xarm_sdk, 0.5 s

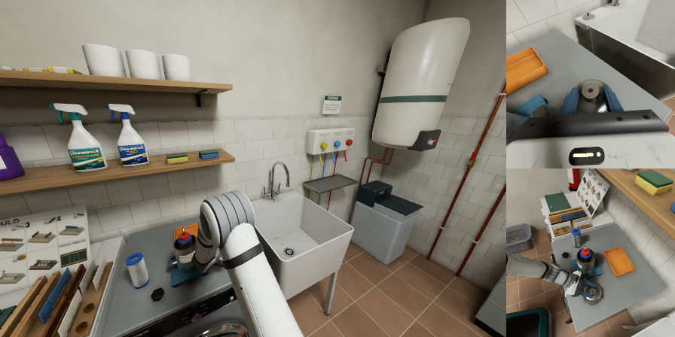R 682 107 72, 74 -35 -57, -43 -90 0, 46. Camera 14 127 721, 91 -23 -33, -25 -97 0
arm.set_servo_cartesian([682.5, 107.3, 72.2, 179.7, -55.3, -25.1])
arm.set_gripper_position(358)

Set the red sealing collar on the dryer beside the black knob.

arm.set_servo_cartesian([655.6, 132.8, 127.7, 180.1, -55.3, -22.4])
arm.set_gripper_position(466)
